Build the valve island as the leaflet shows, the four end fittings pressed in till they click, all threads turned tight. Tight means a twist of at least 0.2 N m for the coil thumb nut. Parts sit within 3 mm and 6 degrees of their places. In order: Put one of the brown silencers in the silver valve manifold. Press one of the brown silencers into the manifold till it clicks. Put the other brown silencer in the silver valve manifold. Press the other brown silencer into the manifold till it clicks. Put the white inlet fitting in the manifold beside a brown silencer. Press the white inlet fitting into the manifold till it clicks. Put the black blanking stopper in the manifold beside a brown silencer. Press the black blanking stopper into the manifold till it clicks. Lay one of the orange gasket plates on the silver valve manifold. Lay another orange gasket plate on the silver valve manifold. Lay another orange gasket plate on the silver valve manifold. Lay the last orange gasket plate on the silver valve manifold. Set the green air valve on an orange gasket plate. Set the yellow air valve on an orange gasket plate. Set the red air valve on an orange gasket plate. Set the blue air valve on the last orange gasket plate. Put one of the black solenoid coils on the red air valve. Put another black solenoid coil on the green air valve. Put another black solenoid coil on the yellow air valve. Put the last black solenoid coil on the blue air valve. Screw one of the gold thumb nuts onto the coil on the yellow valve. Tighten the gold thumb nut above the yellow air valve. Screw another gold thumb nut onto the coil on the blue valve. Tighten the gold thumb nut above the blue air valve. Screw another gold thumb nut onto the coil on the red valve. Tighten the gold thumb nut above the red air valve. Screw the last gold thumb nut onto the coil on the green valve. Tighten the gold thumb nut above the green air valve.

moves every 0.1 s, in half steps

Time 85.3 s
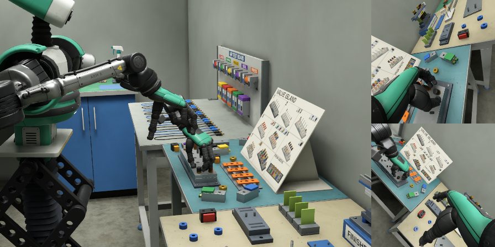C514 R490581547501600500591499542096t515488623i523606624m506606625r490540566l479539560e401548486 L509629611500600500419500559031t515476624i524430625m506430626r490459566l478461559e448566700

L500508500
L500500500
hold
hold
Lt500494500i500504500m500506500
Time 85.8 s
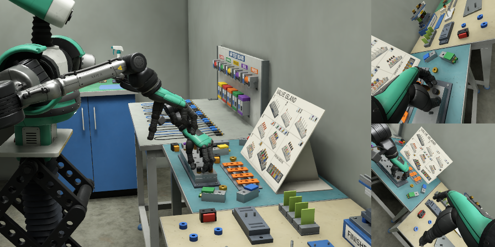C514 R490581547501600500591499542096t515488623i523606624m506606625r490540566l479539560e401547486 L509630611500600500419500559031t515476625i524430625m506430626r490459566l478461559e448567700

hold
Lt500494500i500504500m500506500
Lt500495499i500505500m500506499
Lt500495500m500506500
Lt500495500i500505500m500505500
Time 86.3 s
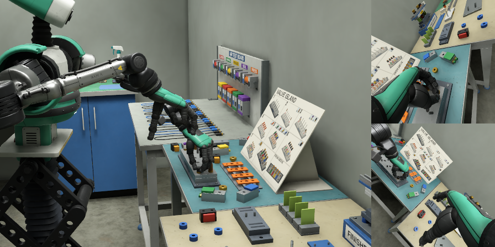C514 R490581547501600500591499542096t515488623i523606624m506606625r490540566l479539560e401547486 L509630611500600500419500559015t515468624i524437625m506439625r490459566l478461559e448567700

Lt500501500i500505500m500505500
Li500505500m500505500
Li500505500m500501500
Li500505500
Li500505500
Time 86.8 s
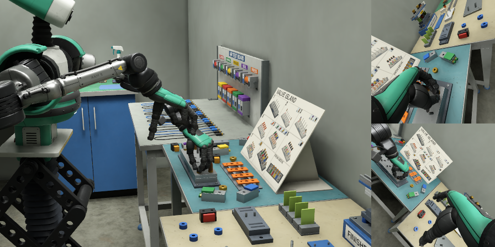C514 R490581547501600500591499542096t515488623i523606624m506606625r490540566l479539560e401547486 L509629611500600500419500559011t515469624i524444626m506443626r490459566l478461559e448567700

hold
Lt500493498i499503498m500504498r500500499
Lt501489497i498504497m500506497r500500497l501500497
L500498502t501491498i498503498m500505498
L500494500t501491498i499505499m499505498r500500497
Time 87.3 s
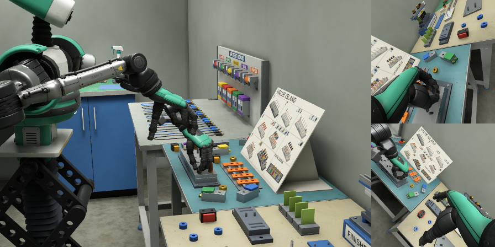C514 R490581547501600500591499542096t515488623i523606624m506606625r490540566l479539560e401548486 L509630611500600500419500559008t515467624i524444625m507443625r490460564l479461557e448567700

L500492500t501490497i499506498m499506497r500500497l501499498
L500492500l501499498
L500492500t501488496i498507497m500507497r500500497l500499498
Lt501486496m500508497r500500497l500500498
Lt501485495i498508497m500508496l500500498
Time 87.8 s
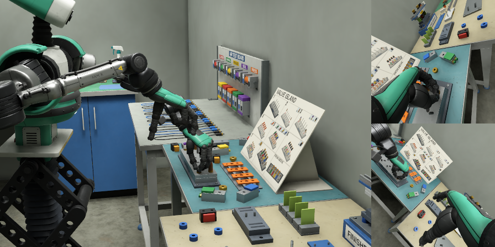C514 R490581547501600500591499542096t515488623i523606624m506606625r490540566l479539560e401548486 L509629611500600500419500559007t515467624i524445625m506444625r490460560l479460554e448567700

L500492500r500499497l500499498
Ll500499498
Lt501488496i498506498m499506497
Lt500496499i499502499m500502499r500501501l500501501
Lt500501500i500499500m500499500
Lt500501500i500499500m500498500
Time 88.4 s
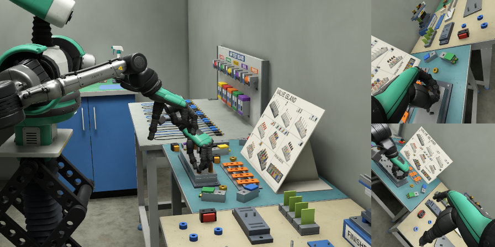C514 R490581547501600500591499542096t515488623i523606624m506606625r490540566l479539560e401547486 L509629611500600500419500559009t515468624i524445625m507443625r490460558l478460552e448567700

Lt500501500i500498500m500498500
Lt500502500i500497500m500497500
Lt500505500i500493500m500493500r500500501l501500501
Lt500510500i500487500m500488500r500500503l500500503
Lt500514500i500483500m500484500r500500504l500500503
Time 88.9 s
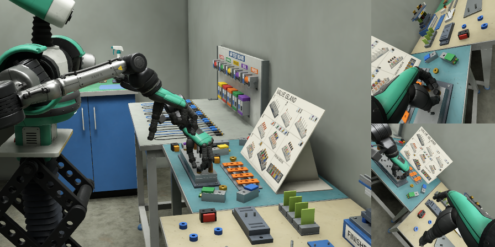C514 R490581547501600500591499542096t515488623i523606624m506606625r490540566l479539560e401547486 L509628611500600500419500559023t515474624i524437625m506436625r490460560l478460554e448566700

Lt500517500i500481500m500482500r500501503
Lt500518500i500481500m500482500r500500502l500500502
Lt500518500i500482500m500482500r500500502
Lt500515500i500485500m500486500r500500502l500500502
Lt500507500r500500502
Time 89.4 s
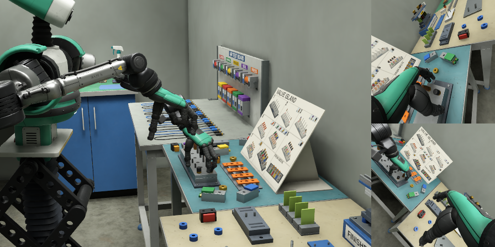C514 R490581547501600500591499542096t515488623i523606624m506606625r490540566l479539560e401547486 L509628611500600500419500559077t515500625i524408626m507408626r490460564l478460557e448567700

Ll501500502
Lr500499501
Lm500499500
Ll500501501
L500498500
hold
L500494500
L500476502
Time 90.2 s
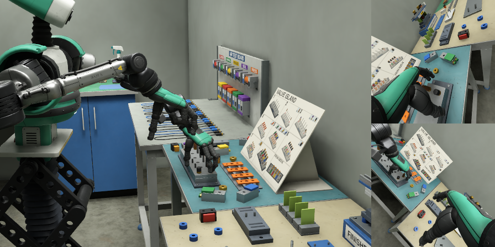C514 R490581547501600500591499542096t515488623i523606624m506606625r490540566l479539560e401547486 L509628611500600500419500559083t515502625i524404625m507404626r490460566l478461560e448566700

L501456504500498500500
L508436510500492500500e504468509
L518428520500486500500e504462511
L536434541500474500500
L553454560500464500500
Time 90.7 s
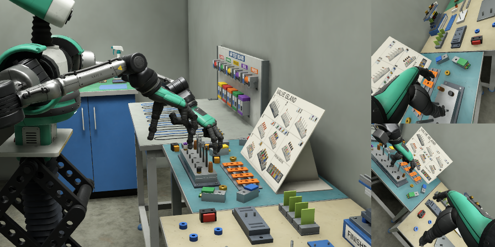C514 R490581547501600500591499542096t515488623i523606624m506606625r490540566l479539560e401547486 L514613617500600500412500547083t515502625i524404625m507404626r490460566l478461560e449560702

L567476578500454500500
L574490585500448498500
L575498588500446498500
L574502585500446498500
L569518578500450498500e510500484
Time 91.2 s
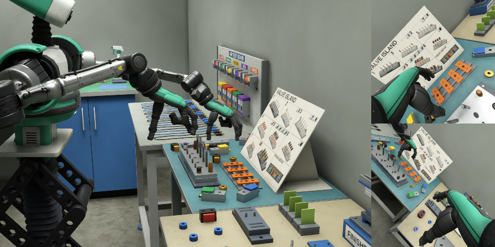C514 R490581547501600500591499542096t515488623i523606624m506606625r490540566l479539560e401547486 L533611638501600500400501504083t515502625i524404625m507404626r490460566l478461560e449558703

L561536568500456498500
L544556550500468498500
L526568530500480498500
L511566515
L503552505
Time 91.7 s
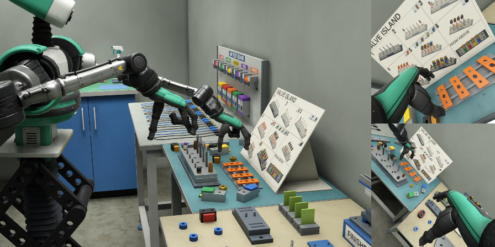C514 R490581547501600500591499542096t515488623i523606624m506606625r490540566l479539560e401548486 L541624647501600500401501484083t515502625i524404625m507404626r490460566l478461560e450563698

L500528500
hold
L500498500
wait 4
L500516500
L498534502
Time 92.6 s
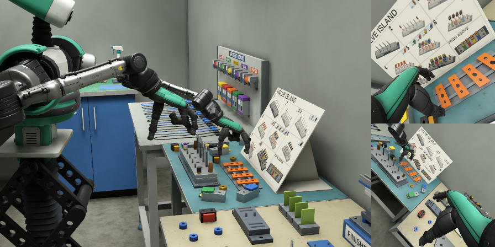C514 R490581547501600500591499542096t515488623i523606624m506606625r490540566l479539560e401548486 L541628647502600500401502484083t515502625i524404625m507404626r490460566l478461560e450565697

L498548502e498514491
L498546502
L500536502
L500526502
L500514500
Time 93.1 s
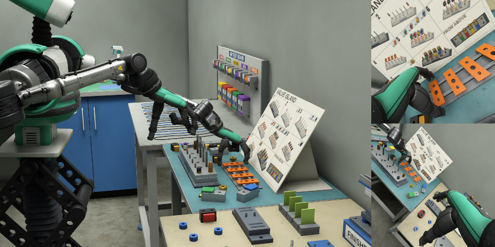C514 R490581547501600500591499542096t515488623i523606624m506606625r490540566l479539560e401547486 L541638648502600500401502484083t515502625i524404625m507404626r490460566l478461560e450569695

hold
hold
hold
Lt500496500i500505500m500505500
hold
hold
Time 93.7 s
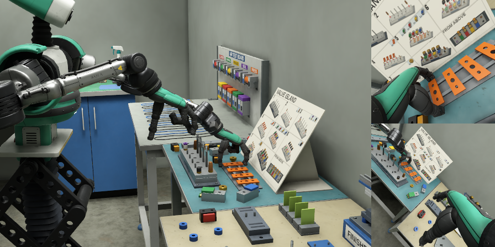C514 R490581547501600500591499542096t515488623i523606624m506606625r490540566l479539560e401547486 L541639647502600500401502484075t515498625i524408625m507408626r490460566l478461560e450569695

Lt500497500i500505500m500505500
Lt500497500m500505500
Lt500497500i500505500m500505500
Lt500502500i499500500m500501500
Lt500494500i500503500m500503499l501500499
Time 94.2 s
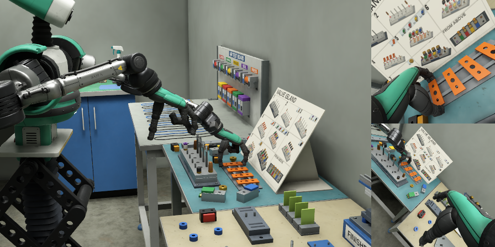C514 R490581547501600500591499542096t515488623i523606624m506606625r490540566l479539560e401547486 L541639647502600500401502484071t515498625i524412625m506413626r490460566l478461560e450569695

Lt501486500i499506500m500506499r500500497l501500497
Lt501479500i500509500m500508499
L500486500i499509500r500500497l501500497
L500464500t500481499i499511500m500510499r500500497l501500497
L500442500
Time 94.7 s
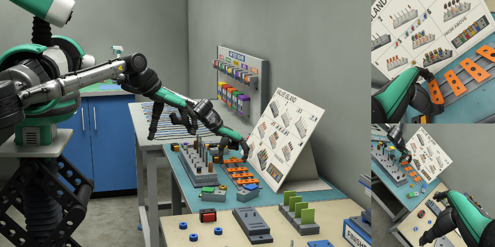C514 R490581547501600500591499542096t515488623i523606624m506606625r490540566l479539560e401547486 L541635647502600500401502484067t515495625i523413625m507413625r490460561l480461555e450568695

L498430500r500500497l500500498
L491422504r500500497l500500498e498464526
L480418508e494460536
L459422520t501480499r500499498l500499498
L434434529
